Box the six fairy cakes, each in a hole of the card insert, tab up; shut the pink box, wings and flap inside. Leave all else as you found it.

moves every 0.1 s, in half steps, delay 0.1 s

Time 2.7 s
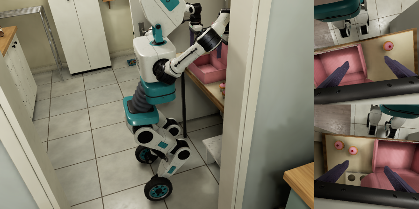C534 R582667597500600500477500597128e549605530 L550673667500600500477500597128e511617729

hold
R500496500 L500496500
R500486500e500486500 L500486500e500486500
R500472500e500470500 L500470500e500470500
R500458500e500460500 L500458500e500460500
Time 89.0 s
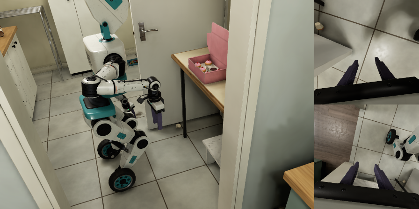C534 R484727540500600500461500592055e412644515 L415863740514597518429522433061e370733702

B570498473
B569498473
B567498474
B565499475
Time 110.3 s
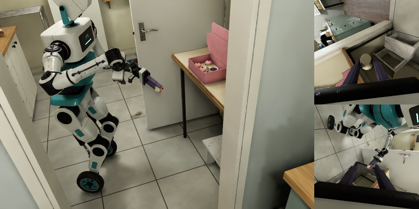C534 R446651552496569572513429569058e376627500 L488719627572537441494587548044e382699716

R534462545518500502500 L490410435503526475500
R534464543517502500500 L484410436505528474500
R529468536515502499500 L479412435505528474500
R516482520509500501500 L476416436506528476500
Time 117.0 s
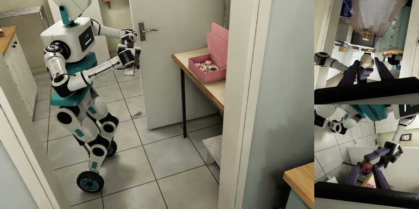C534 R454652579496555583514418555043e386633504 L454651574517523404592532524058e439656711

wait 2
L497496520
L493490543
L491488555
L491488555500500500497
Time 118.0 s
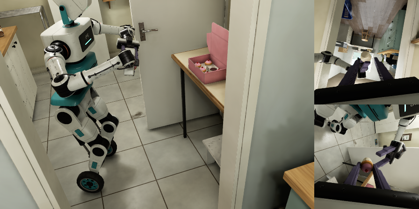C534 R454652579496555583514418555043e386633504 L452648592518525405591533526055e434652728

R500502504490502497500e499486498 L527542565528474522500
R500506511483504494500 L528548567530472523500
R499508515475504490500 L526546569530472523500
R498510518470504490500 L525542570532472522500
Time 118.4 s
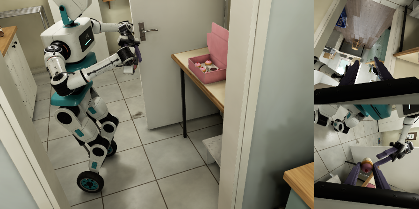C534 R454653580499561579513422561043e386631504 L457657606529546416578539549055e432646735

R499508520469506491500 L519538572533472524500
R498510518468506489500 L513530574531472525500
R498508518468506489500 L506520577530472523500
R498508518468506489500 L501510581532472522500
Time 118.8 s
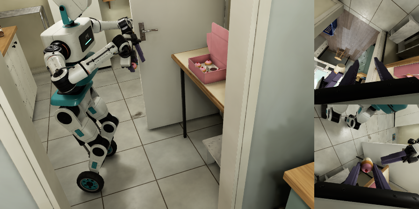C534 R454655584507578562510437577043e388627505 L461665622534569437558538573055e433640737

R498508518468504489500 L495504583533472524500e507452502
R498506518468504489500 L491498583531472525500
R498506518468506489500 L487496584531472525500
R498506516468506489500 L487496584533472524500
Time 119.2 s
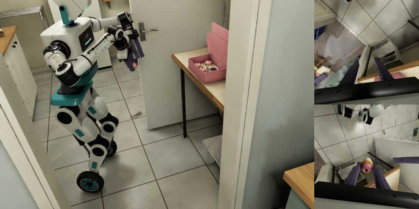C534 R454657588517590541508457590043e394621508 L460666641531587462534527590055e434631738

R499506515469506491500 L487494582533474524500
R499506515469506491500e542462537 L485494579530474523500e499462498
R498504516468504489500 L488496564524478519500e495454504
R498502516470504488500 L493496548518484513500e494460502
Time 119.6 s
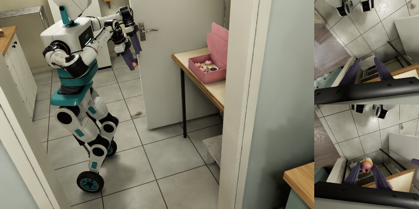C534 R453658592526595517510480597043e403614515 L457665659520597489511509599055e434623737

R499502513475504490500 L497498525509492507500e496478501
R500502511480504493500 Le499492498
R500500506488502496500
L499498498
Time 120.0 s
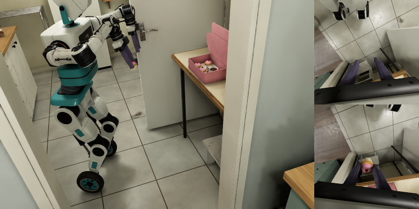C534 R453659595534594497513498599043e411608525 L455664665514599498503502600055e433618738

hold
hold
B501500499
B505500493
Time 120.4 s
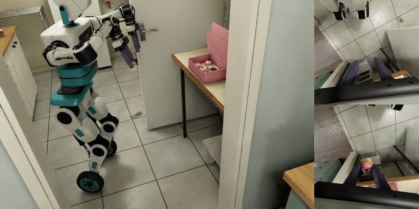C534 R453659595534594495513500599043e412607526 L455664665514599498503502600055e433618738

B513500481
R501500497 B523499467
L503502497 B532499454
L503502497 B538498443
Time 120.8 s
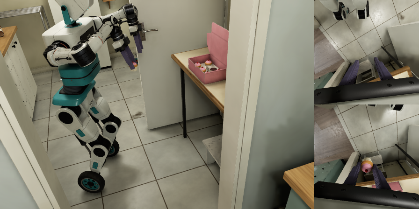C534 R456658589534594493518500598043e411607522 L462664659514599497509502600055e444618732

B543498435
R499500498 L501500497 B547497430
B549497428
R499502498 B549497428
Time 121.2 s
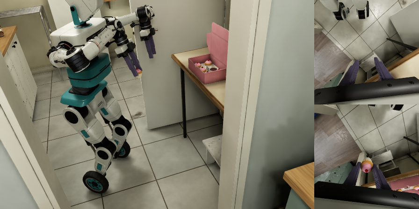C534 R463658565532594487537500593043e406607508 L483664632513599494528502596055e479618708

B546497431
B542497437
B536498446
B530498456
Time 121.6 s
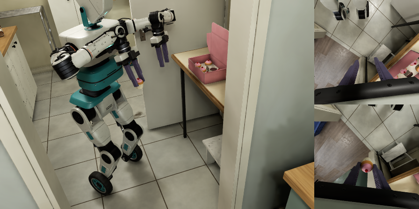C534 R465659537528594481556500583043e397607494 L499664599511599492547502588055e511618674

B521499468
R501498502 L499500503 B512500482
B504500495
L500498506 B502500507
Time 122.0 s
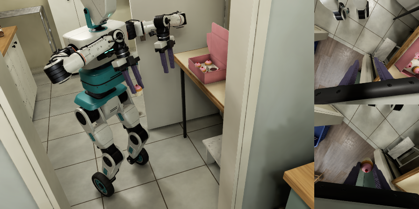C534 R464659524526594478564500577043e392607488 L504664582510599491556502583055e524618655

B504500517
L500500500 B507500527
R503500501 L502502499 B510501536
B513501544
